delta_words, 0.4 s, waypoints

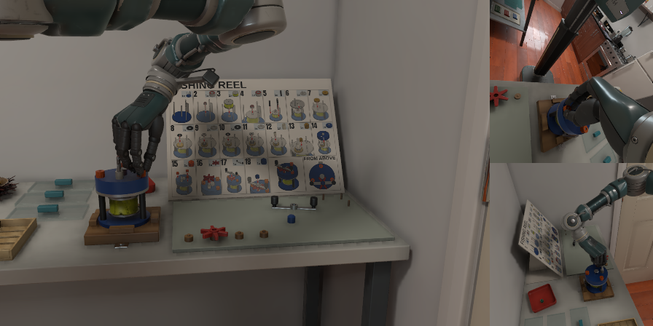R -190 229 839, -7 100 -4, -48 -7 -87, 8, tips 15 35 125, 21 58 126, 3 56 125, -10 40 66, -22 39 59. Base. Camera 361, 0 26 97, 100 -1 0

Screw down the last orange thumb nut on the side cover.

R left 2 near 2 tipnear 5 cw 56 tipright 2 close 8t502510498i499497499m501494498r500500500l500500500 B500500500
